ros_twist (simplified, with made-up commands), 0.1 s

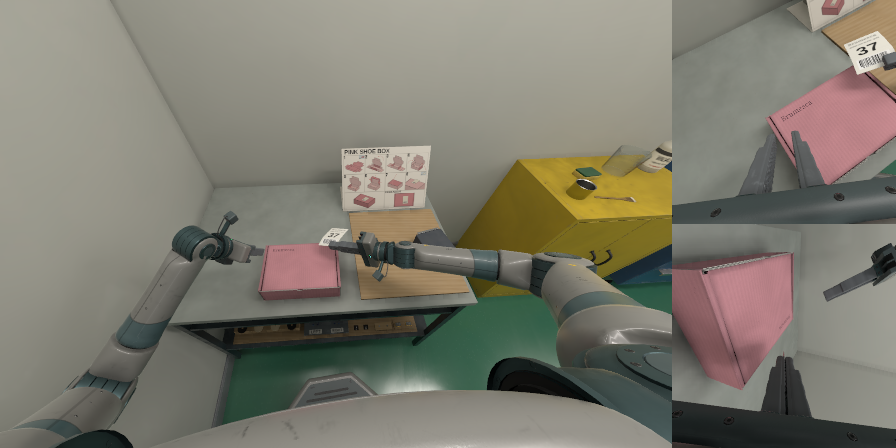R 589 -66 160, 49 80 -35, 19 29 94, 0. L 585 199 191, 46 -26 -85, -49 -87 0, 24. Base. Head -8 50. Camera 131 -12 835, 63 -9 -77, -14 -99 0

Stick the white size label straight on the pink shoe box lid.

right_twist: {linear: {x: -0.129, y: 0.229, z: -0.032}, angular: {x: 0.24, y: -0.10, z: 1.02}}
right_gripper: {position: 0.000}
left_twist: {linear: {x: 0.000, y: 0.000, z: 0.000}, angular: {x: 0.00, y: 0.00, z: 0.00}}
left_gripper: {position: 0.024}
cmd_vel: {linear: {x: 0.000, y: 0.000}, angular: {z: 0.00}}
head: {pan: 0.00, tilt: 0.00}
